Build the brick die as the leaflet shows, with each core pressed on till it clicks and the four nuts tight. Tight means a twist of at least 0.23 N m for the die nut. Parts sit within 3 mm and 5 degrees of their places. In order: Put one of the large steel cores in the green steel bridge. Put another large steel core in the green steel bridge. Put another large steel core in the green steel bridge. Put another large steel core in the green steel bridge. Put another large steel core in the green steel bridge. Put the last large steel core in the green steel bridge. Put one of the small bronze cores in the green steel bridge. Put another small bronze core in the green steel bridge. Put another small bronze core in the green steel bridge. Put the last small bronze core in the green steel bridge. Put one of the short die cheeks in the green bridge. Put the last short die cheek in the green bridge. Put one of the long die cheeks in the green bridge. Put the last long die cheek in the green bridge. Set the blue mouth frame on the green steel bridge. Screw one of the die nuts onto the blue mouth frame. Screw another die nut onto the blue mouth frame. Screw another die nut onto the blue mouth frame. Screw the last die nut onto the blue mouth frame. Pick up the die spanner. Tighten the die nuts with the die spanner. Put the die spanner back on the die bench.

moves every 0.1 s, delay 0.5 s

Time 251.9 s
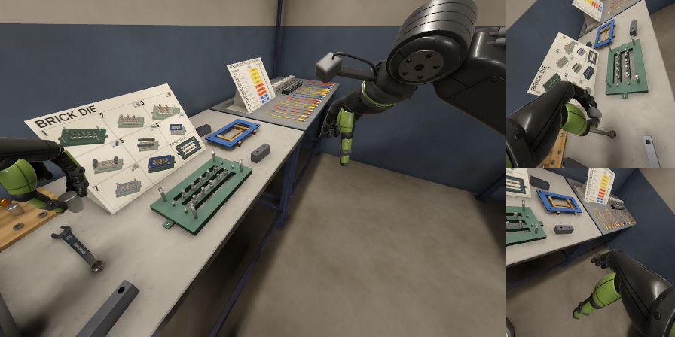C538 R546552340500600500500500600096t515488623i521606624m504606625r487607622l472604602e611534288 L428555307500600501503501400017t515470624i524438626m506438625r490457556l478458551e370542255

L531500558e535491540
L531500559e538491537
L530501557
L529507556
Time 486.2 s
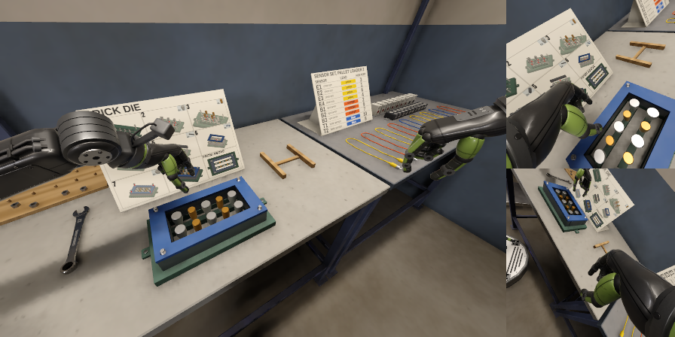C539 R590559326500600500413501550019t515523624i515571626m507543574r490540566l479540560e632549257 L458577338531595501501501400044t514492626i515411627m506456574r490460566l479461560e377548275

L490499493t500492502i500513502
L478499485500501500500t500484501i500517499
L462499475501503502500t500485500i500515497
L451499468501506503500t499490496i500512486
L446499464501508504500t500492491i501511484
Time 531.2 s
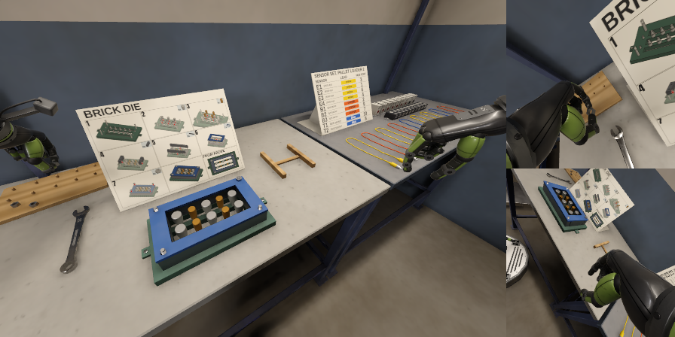C538 R590559326501600500413501550019t515523624i515571626m507543574r490540566l479540560e632549257 L377572341499600500559501419005t518468607i519440608m506456563r490458557l478459551e369545251

L567501480499495499500e520470536
L569500485499495499500e530465545
L569501491498494499500e541457547
L570501496499494499500e555445542
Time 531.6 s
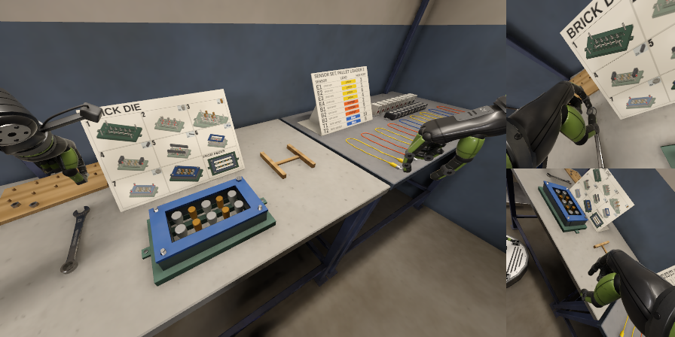C538 R590559326501600500413501550019t515523624i515571626m507543574r490540566l479540560e632549257 L405571330499600501566501425005t518468607i519440608m506455563r490458556l478458551e370541256

L569500500499494500500e565444535
L567499502499494500500e568460533
L568499502500495499500e570475532
L567500502500495499500e572477522
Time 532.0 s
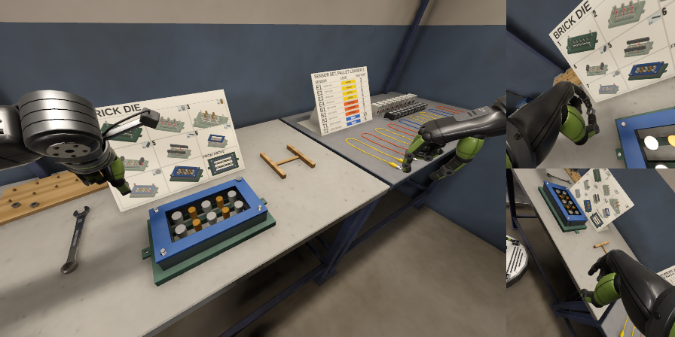C539 R590559326501600500413501550019t515523624i515571626m507543574r490540566l479540560e632549257 L434572323500600500572501431005t518468607i519440608m506455563r490458556l478458551e383526274

L567500502500495499500e574483516
L566502501500494499500e570496514
L565507501500494499500e568506514
L553518501500495499500e555519517
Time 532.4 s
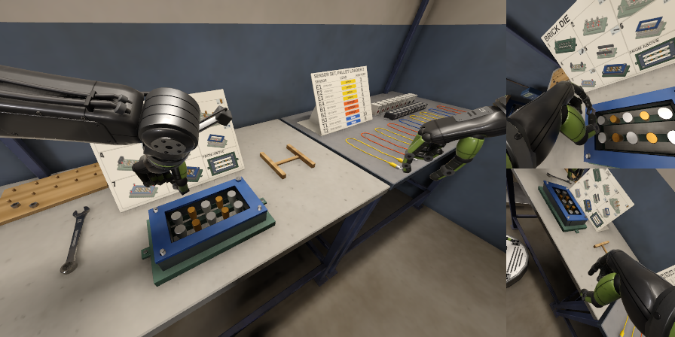C539 R590560326500600500413501550019t515523624i515571626m507543574r490540566l479540560e631549257 L463572324499600500578501438005t518468607i519440608m506455563r490458556l478458551e412507289

L535533501500496499500e535536525
L517537501500497499500e517542526
L505529500e506535519
L500518499e501522511
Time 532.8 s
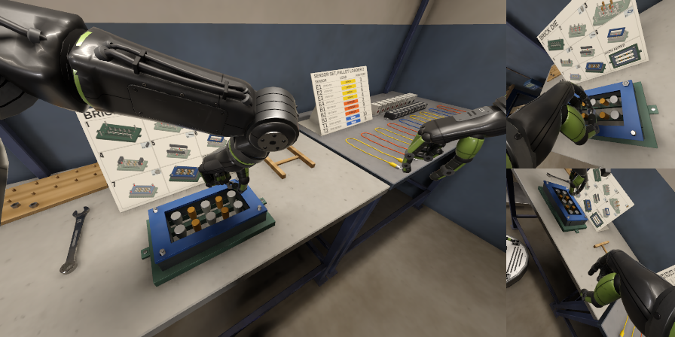C539 R590559326500600500413501550019t515523624i515571626m507543574r490540566l479540560e631549257 L493574326499600500584501445005t518468607i519440608m506455563r490458556l478458551e444504296

Le500509504
hold
hold
hold
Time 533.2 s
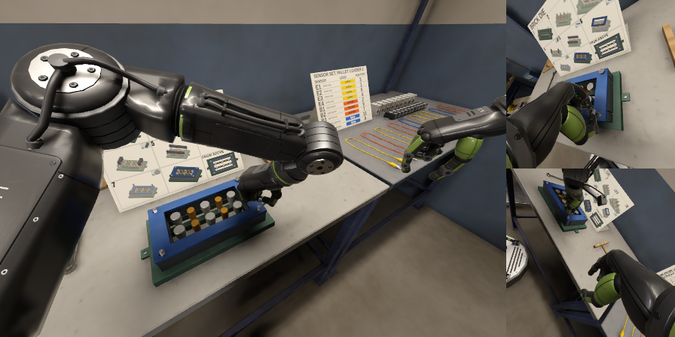C539 R589560326500600500413501550019t515523624i515571626m507543574r490540566l479540560e631549257 L504588326499600499586500449005t518468607i519440608m506455563r490458556l478458551e453519305

hold
L498500499
L497500499
hold
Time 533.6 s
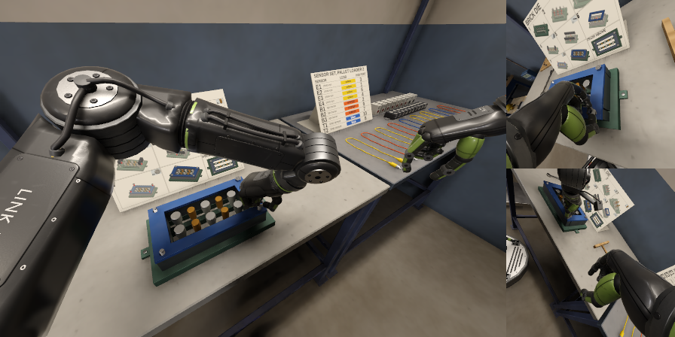C539 R589559326500600500413500550019t515523624i515571626m507543574r490540566l479540560e631549257 L504589326499600499586500449005t518468607i519440608m506455563r490458556l478458551e453521306

hold
hold
L498500499500500502500
L498502499500500504500e506508503
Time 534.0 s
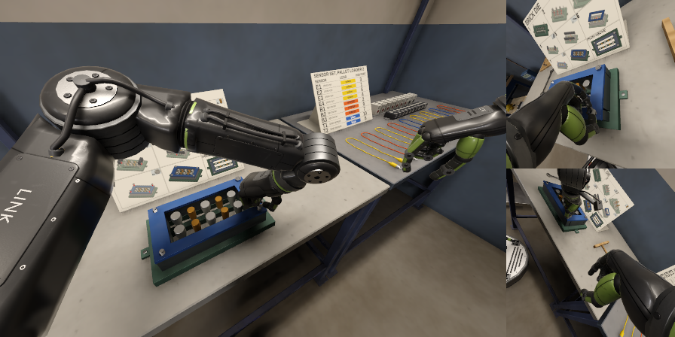C539 R589559326500600500413501550019t515523624i515571626m507543574r490540566l479540560e631549257 L503589326499600499586500449005t518468607i519440608m506455563r490458556l478458551e453521306

L499503499e504512505
L499503499t502491496r500499500e501511505
L499502499501503500500e499509504
L499502499501509500500e496506503
L498501500500524500500e488490497
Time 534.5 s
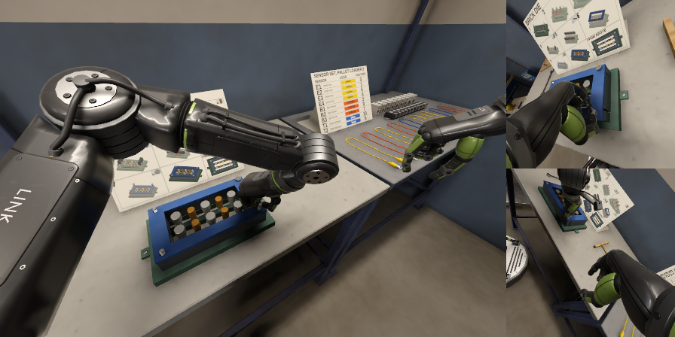C539 R589559326500600500413501550019t515523624i515571626m507543574r490540566l479540560e631549257 L503590326497600499586502449005t518468607i519440608m506455563r490458556l478458551e454523307

L498501501500540500500e477482494
L498500501500550500500
L499500501500554500500e453505500
L500500501500555500500
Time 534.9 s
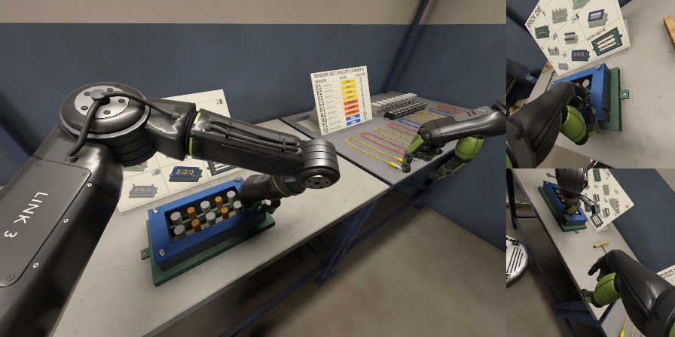C539 R589560326500600500413500550019t515523624i515571626m507543574r490540566l479540560e631549257 L503591326496600500584504446005t519468607i519440608m506455563r490457556l478458551e452527309

L500500501499555500500e445511494
L500500500499555500500
L500500500500550499500e453515489
L500499500501533499500
